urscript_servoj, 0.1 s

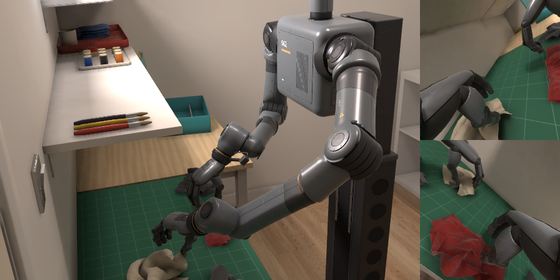R joints -4 19 -54 113 -22 -74 56, 407 -28 854, -1 -1 -100, 100 3 -1, 38, tips 16 20 123, 26 74 125, 6 74 125, -15 74 121. L joints 36 61 -79 90 6 9 52, 548 141 848, 19 -28 -94, -56 76 -33, 43, tips 16 -17 123, 26 -76 124, 6 -77 124, -15 -77 121. Torso joints 757. Base. Camera 732 1206 1581, -25 -89 -38, -95 29 -6
servoj([-0.0711, 0.3267, -0.9432, 1.9687, -0.3879, -1.2984, 0.9858]) # right
rq_move(154) # right
set_thumb([0.016, 0.020, 0.123]) # right
set_index([0.026, 0.074, 0.125]) # right
set_middle([0.006, 0.074, 0.125]) # right
set_ring([-0.015, 0.074, 0.121]) # right
servoj([0.6225, 1.0602, -1.3779, 1.5776, 0.1099, 0.1520, 0.9045]) # left
rq_move(142) # left
set_thumb([0.016, -0.017, 0.123]) # left
set_index([0.026, -0.076, 0.124]) # left
set_middle([0.006, -0.077, 0.124]) # left
set_ring([-0.015, -0.077, 0.121]) # left
set_torso([0.757])
set_base([0.000, 0.000, 0.0000])

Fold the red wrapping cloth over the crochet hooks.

servoj([-0.0783, 0.4048, -0.9061, 2.0389, -0.2927, -1.2614, 0.8948]) # right
rq_move(132) # right
set_thumb([0.016, 0.016, 0.123]) # right
set_index([0.026, 0.076, 0.125]) # right
set_middle([0.006, 0.078, 0.125]) # right
set_ring([-0.016, 0.078, 0.121]) # right
servoj([0.6220, 1.1237, -1.3710, 1.7413, 0.1059, -0.0387, 0.9664]) # left
rq_move(122) # left
set_thumb([0.016, -0.014, 0.123]) # left
set_index([0.027, -0.079, 0.124]) # left
set_middle([0.006, -0.080, 0.124]) # left
set_ring([-0.016, -0.080, 0.121]) # left
set_base([0.000, 0.000, -0.0005])
